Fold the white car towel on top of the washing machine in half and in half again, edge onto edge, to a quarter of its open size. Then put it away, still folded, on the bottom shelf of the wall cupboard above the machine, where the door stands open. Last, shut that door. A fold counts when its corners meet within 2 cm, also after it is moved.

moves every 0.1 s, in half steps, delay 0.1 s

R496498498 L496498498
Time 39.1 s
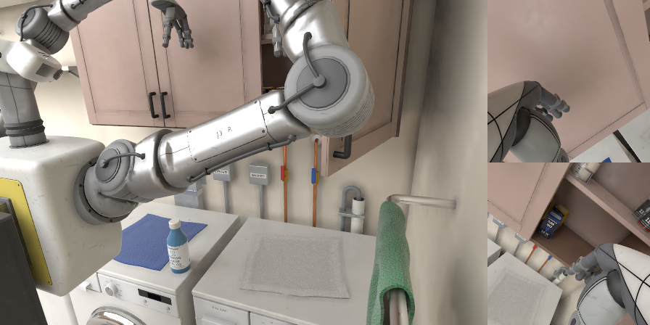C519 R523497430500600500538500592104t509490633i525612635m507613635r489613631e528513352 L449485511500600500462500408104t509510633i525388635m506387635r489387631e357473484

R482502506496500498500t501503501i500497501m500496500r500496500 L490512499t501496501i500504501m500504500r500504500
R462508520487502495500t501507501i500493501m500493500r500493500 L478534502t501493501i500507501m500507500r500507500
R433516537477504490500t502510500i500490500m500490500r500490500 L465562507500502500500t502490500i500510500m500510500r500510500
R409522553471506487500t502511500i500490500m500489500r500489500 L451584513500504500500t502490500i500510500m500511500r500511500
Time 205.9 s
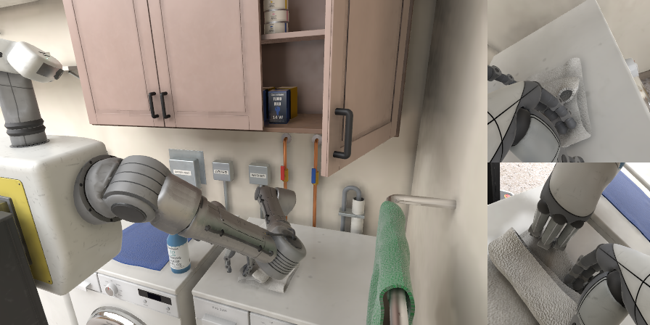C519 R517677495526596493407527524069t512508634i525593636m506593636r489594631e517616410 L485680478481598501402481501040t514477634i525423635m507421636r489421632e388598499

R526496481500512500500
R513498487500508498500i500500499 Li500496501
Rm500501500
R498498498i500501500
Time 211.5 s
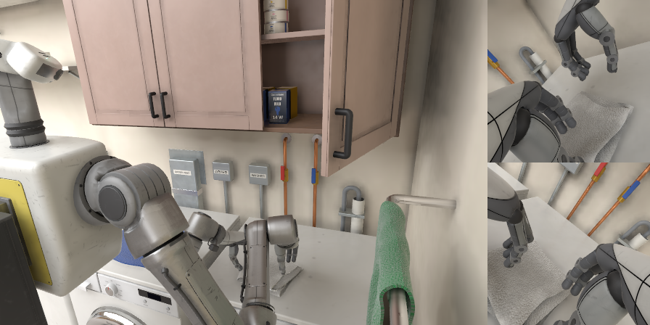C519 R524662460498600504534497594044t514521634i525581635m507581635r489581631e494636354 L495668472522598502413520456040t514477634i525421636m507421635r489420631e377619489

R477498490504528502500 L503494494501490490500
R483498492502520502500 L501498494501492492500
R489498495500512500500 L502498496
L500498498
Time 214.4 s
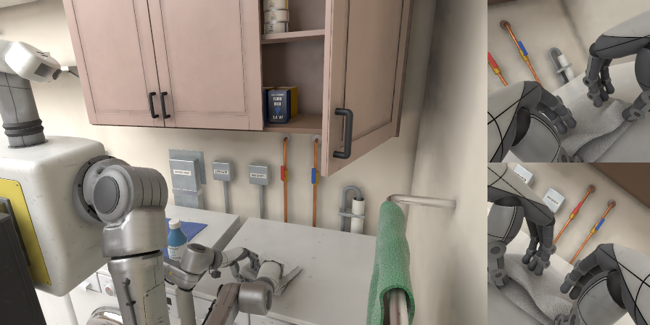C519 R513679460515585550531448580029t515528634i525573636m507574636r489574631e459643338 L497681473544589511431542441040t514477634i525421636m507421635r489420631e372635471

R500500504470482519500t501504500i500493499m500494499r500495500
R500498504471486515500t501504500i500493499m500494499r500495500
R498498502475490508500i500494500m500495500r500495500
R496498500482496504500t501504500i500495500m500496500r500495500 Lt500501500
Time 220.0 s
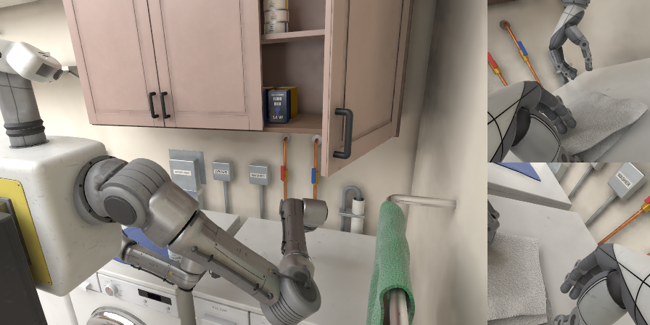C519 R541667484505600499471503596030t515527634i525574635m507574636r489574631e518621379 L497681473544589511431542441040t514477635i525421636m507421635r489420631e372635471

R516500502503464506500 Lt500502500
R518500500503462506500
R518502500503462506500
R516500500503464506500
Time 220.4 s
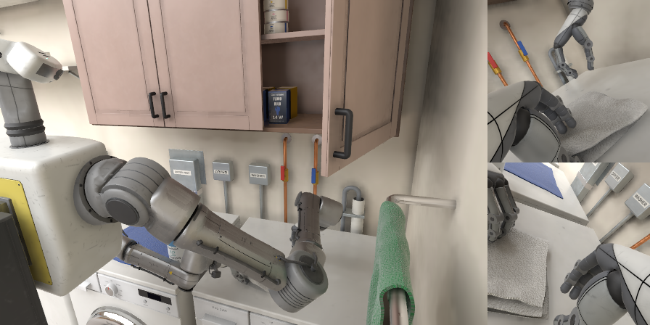C519 R545667485501600502447499585030t515527634i525574635m507574636r489574631e523615385 L497681473544589511431541441040t514477634i525421636m507421635r489420631e372635471

R514500501503464506500
R512500501502470504500 Lt500502500
R508500501502478504500
R504498500500488502500
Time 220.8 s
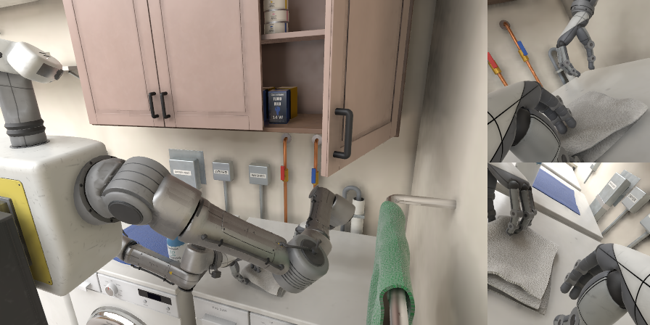C519 R548668485497600503429495570030t515527634i525574635m507574636r489574631e525611393 L497681473544589511431541441040t514477634i525421636m507421635r489420631e372635471

hold
Lt500502500
hold
hold
R495504494504500504500t500497500i500503500m500503500r500503500
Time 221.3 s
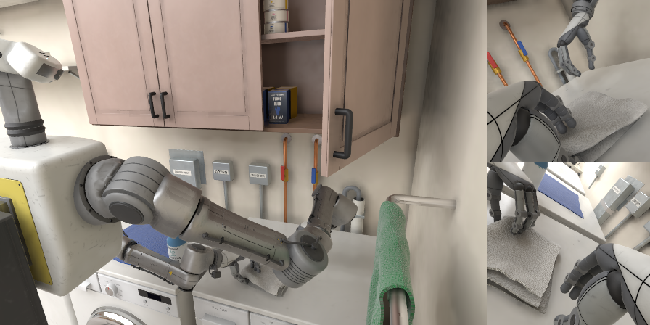C519 R549668485496600503427495568030t515527634i525574635m507574636r489574631e525610396 L497681473544589511431542441040t514477634i525421636m507421635r489420631e372635471

R491510489511500511500
R486518483518502518500
R484522479522502522500
R484524479522502522500
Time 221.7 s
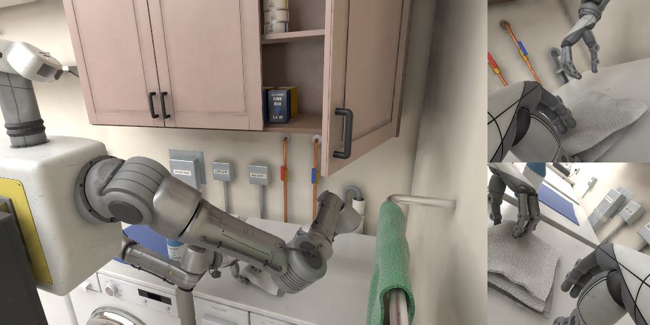C519 R547671484487598512428482567036t514525634i525576635m507577636r489577631e524612394 L497681473544589511431542441040t514477634i525421636m507421635r489420631e372635471

R484524477522502524500
R484524479522502524500
R484526477522502524500
R484522481520502520500
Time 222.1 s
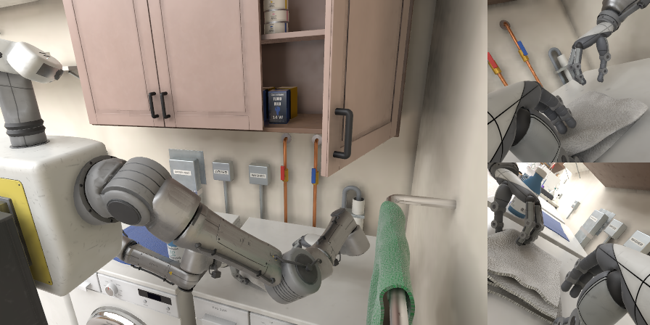C519 R543676480471592528434460563036t514525634i525577635m507577636r489577631e521617391 L497681473544589511431542441040t514477634i525421636m507421635r489420631e372635471

R487518485516502517500
R489510491509502511500
R493504495505500506500
hold
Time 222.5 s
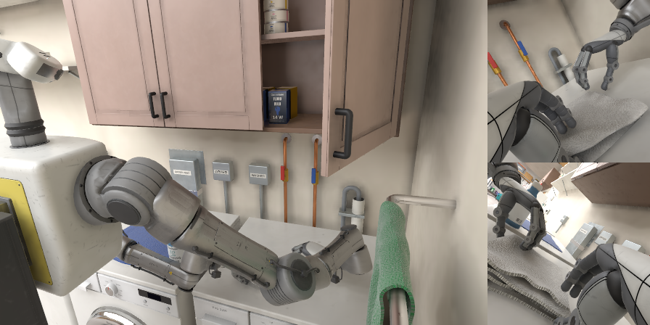C519 R541679478462585537440447560036t514525634i525577635m507577636r489577631e518620392 L497681473544589511431542441040t514477634i525421636m507421635r489420631e372635471

hold
hold
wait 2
R496494498
hold
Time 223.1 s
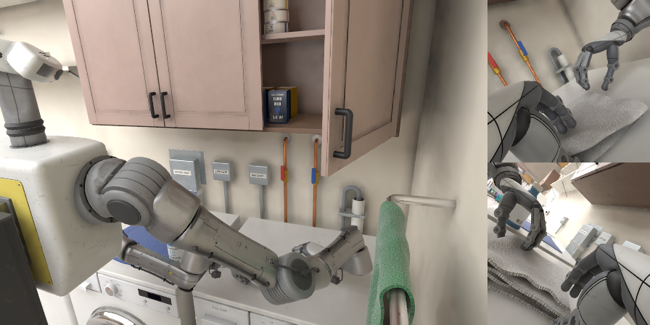C519 R541679478462585537440447559036t514525634i525577635m507577636r489577631e518620393 L497681473544589511431542441040t514477634i525421636m507421635r489420631e372635471

hold
hold
R487504495
R477508492
R473510493
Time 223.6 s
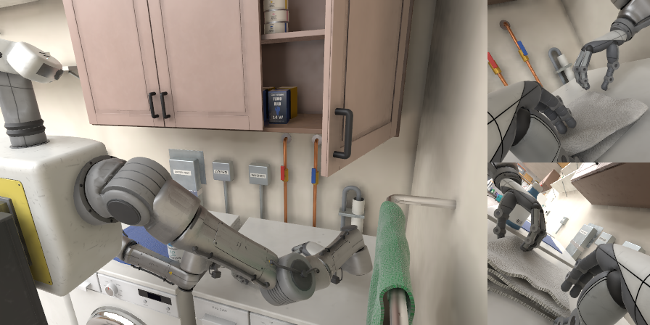C519 R540679478462585537440447559036t514525634i525577635m507577636r489577631e518621392 L497681473544589511431542441040t514477634i525421636m507421635r489420631e372635471

R477506494 Lt500502501
R482504498
R486500501
R488498505
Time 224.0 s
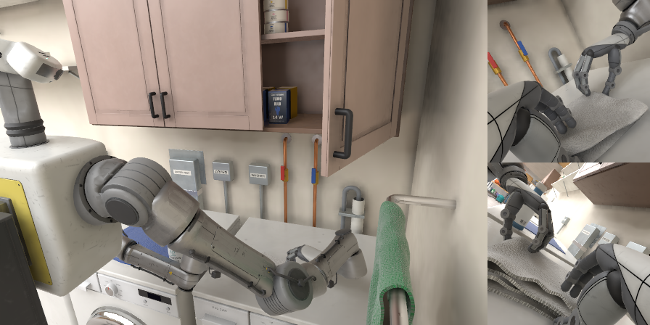C519 R536681477462585537440447559036t514525634i525577635m507577636r489577631e516623388 L497681473544589511431542441040t514477634i525421636m507421635r489420631e372635471

R490498503
R492494503
R492490503
R490486505 Lt500503500
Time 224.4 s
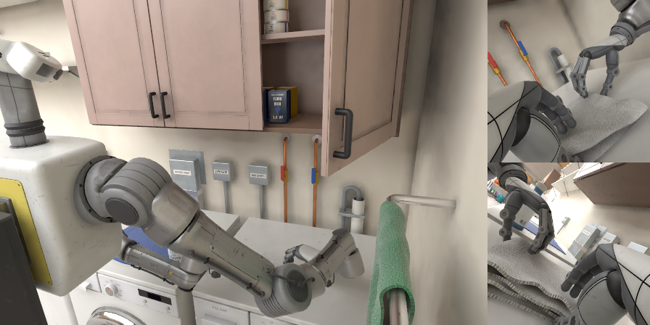C519 R535681478462585537440447559036t514525634i525577635m507577636r489577631e515624388 L497681473544589511431541441040t514477635i525421636m507421635r489420631e372635471

R490484505
R489484507
R489486507
R490490505
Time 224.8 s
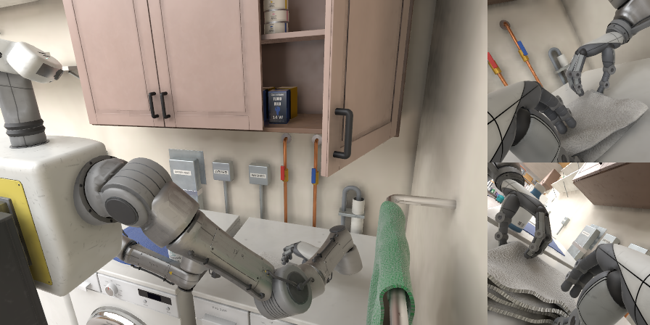C519 R533679479462585537440447559036t514525634i525577635m507577636r489577631e515624386 L497681473544589511431541441040t514477634i525421636m507421635r489420631e372635471

hold
hold
hold
R498492498
R500488496
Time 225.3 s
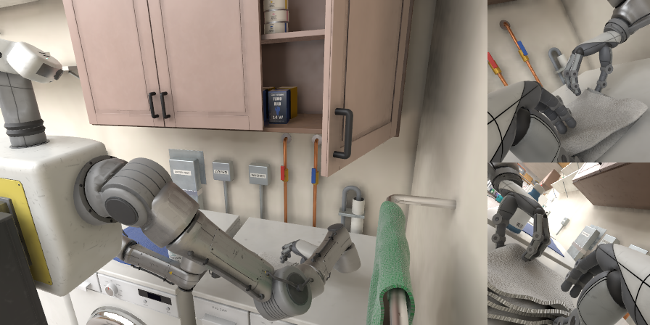C519 R532678480462585537440447559036t514525634i525577635m507577636r489577631e515624386 L497681473544589511431542441040t514477634i525421636m507421635r489420631e372635471

hold
R498494498
hold
hold
R494496503489500489500
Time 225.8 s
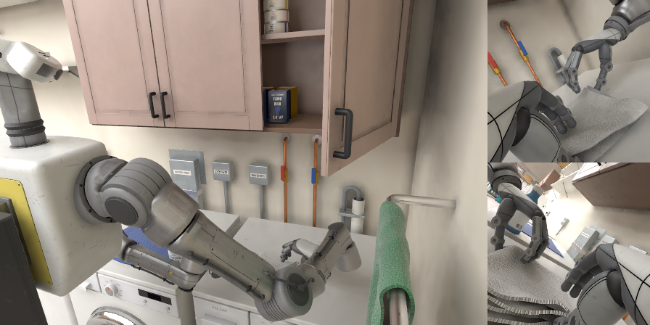C519 R533677479462585537440447559036t514525634i525577635m507577636r489577631e515624385 L497681473544589511431542441040t514477634i525421636m507421635r489420631e372635471

R492496505478500478500
R490494505473500470500
R490494503475500472500
R494494503484500481500
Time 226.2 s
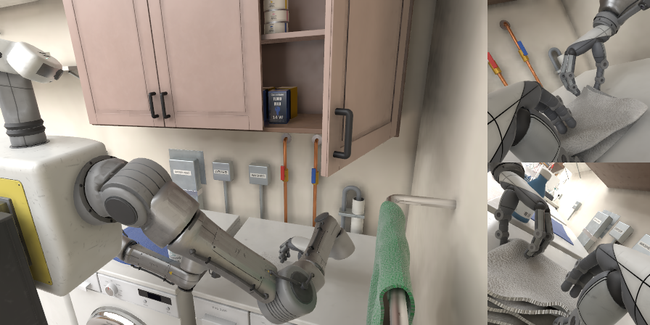C519 R532677480475594524433466566036t514525634i525577635m507577636r489577631e517623383 L497681473544589511431542441040t514477634i525421636m507421635r489420631e372635471

hold
hold
hold
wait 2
R498500498
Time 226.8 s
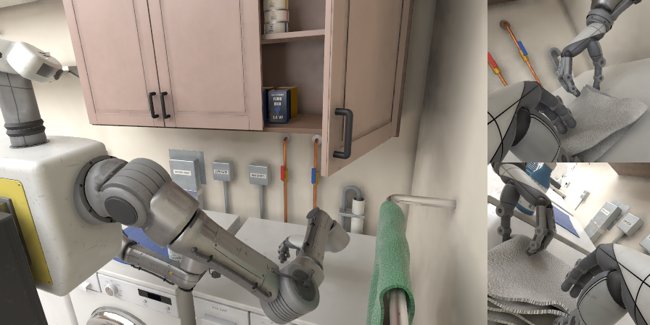C519 R532676480480596519431472567036t514525634i525577635m507577636r489577631e518621382 L497681473544589511431542441040t514477634i525421636m507421635r489420631e372635471

hold
Lt500502500
hold
hold
R498498498509500509500
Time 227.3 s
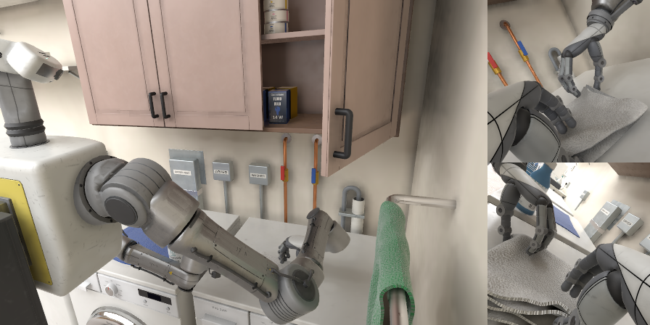C519 R532677480480596519431472567036t514525634i525577635m507577636r489577631e518621382 L497681473544589511431542441040t514477634i525421636m507421635r489420631e372635471

R498498496518500518500
R498500496524500524500
R498500498524500524500
R496500500520500522500
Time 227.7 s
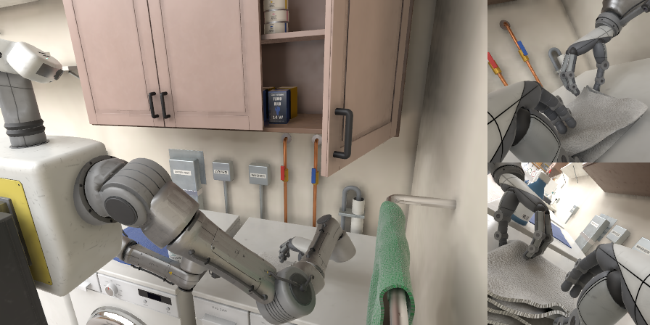C519 R532677480469590531436456563036t514525634i525577635m507577636r489577631e516623383 L497681473544589511431542441040t514477634i525421636m507421635r489420631e372635471

R494502501516500517500
R492502503
R492502503
R492500503500500500500
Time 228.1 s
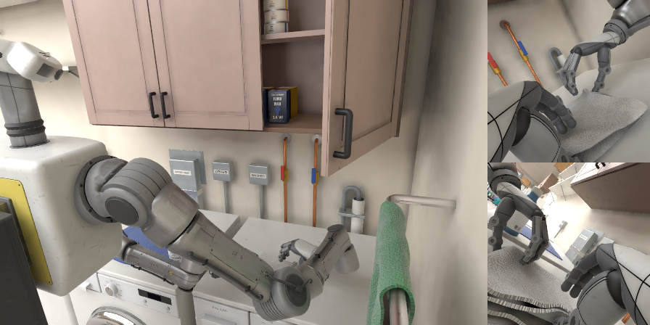C519 R531677481460583539441444558036t514525634i525577635m507577636r489577631e514625386 L497681473544589511431542441040t514477634i525421636m507421635r489420631e372635471

hold
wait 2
R500500498t501505500i500496500m500496500r500496500
R502502498t501506500i500495500m500494500r500495500
R502502496t501506500i500495500r500495500
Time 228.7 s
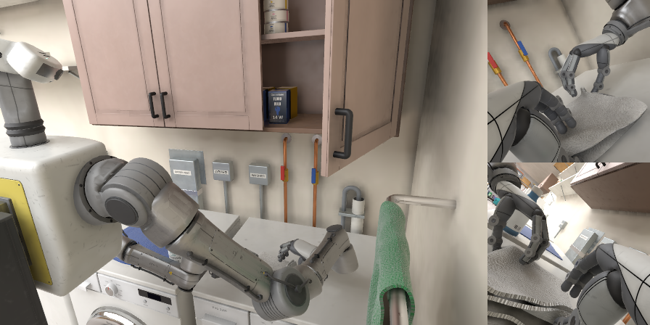C519 R531678481460583539441444558035t514525634i525576635m507576636r489577631e514625387 L497681473544589511431542441040t514477634i525421636m507421635r489420631e372635471

R502502496t501505500i500495500m500494500r500495500
R502502496t501504500i500495500m500494500r500495500
R502500496t501504500i500495500m500494500r500495500
R502500496t501505500i500495500m500494500r500495500
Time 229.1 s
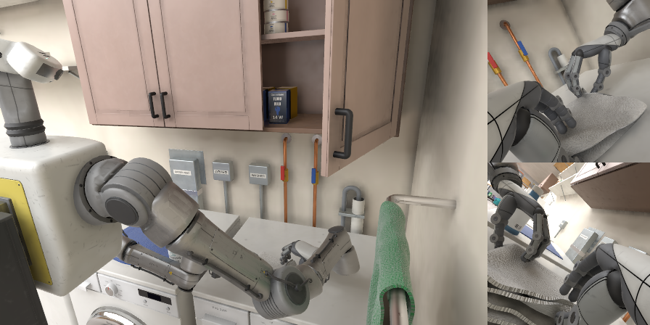C519 R531679481460583539441444558020t516532634i525569636m507569636r489570631e514625387 L497681473544589511431542441040t514477634i525421636m507421635r489420631e372635471

R504502496t501505500i500495500m500494500r500495500
R502502496t501505500i500495500m500494500r500495500
R502500496t501505500i500494500m500494500r500495500
R500500496t501505500i500494500m500494499r500495500
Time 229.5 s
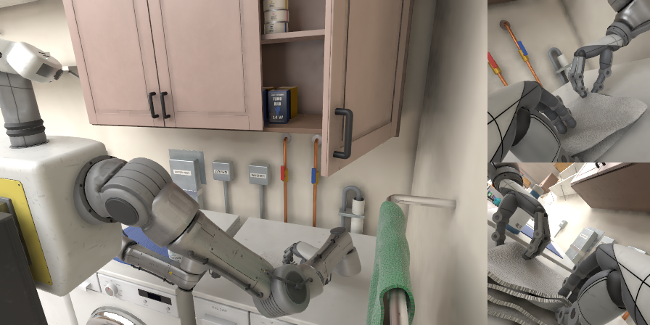C519 R533679480460583539441444558009t516537635i525563636m507562636r489564632e514625388 L497681473544589511431542441040t514477634i525421636m507421635r489420631e372635471

Rt501506500i500494500m500493499r500494500 Lt500502501
Rt501508499i500493499m500493499r500494500
R498498498t501504499i500492499m500493499r500494500
Rt501508498i499495498m499496498r500494500
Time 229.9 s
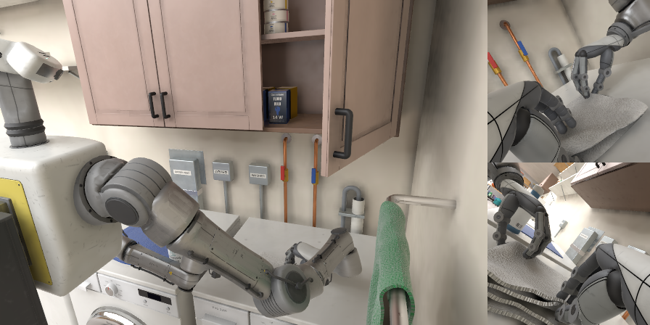C519 R533680480460583539441444558005t516537636i525559637m507557637r489557632e514625388 L497681473544589511431542441040t514477634i525421636m507421635r489420631e372635471

Rt502514496i498493497m499495497
Rt503519495i498492497m499495497
Rt503520494m499494497
Rt502519494r500499499
R500496500t502519494
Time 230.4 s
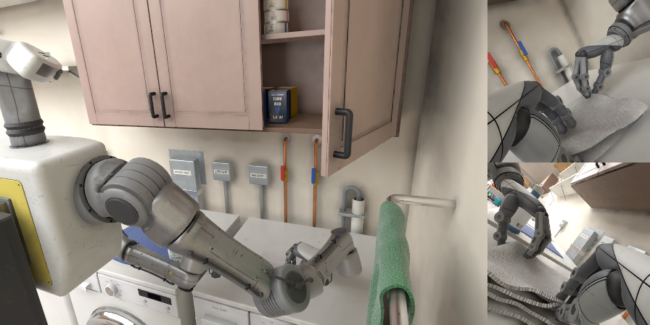C519 R533680480460583539441444558003t516538636i526557636m506557637r489552632e514625388 L497681473544589511431541441040t514477635i525421636m507421635r489420631e372635471

R504492500t502519494
R508492501t502519494 Lt500503500
R510494503t502519494
R513496507t502519494
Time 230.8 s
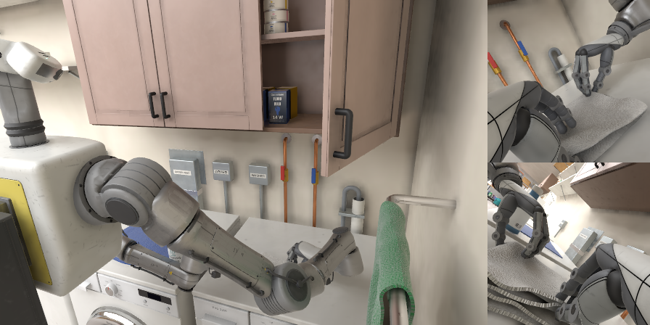C519 R534679480460583539441444558003t516538636i526557636m506557637r489552632e515624389 L497681473544589511431541441040t514477634i525421636m507421635r489420631e372635471

R513498507t502519494
R511500505t502519494
R509502505t502519494
Rt502519494
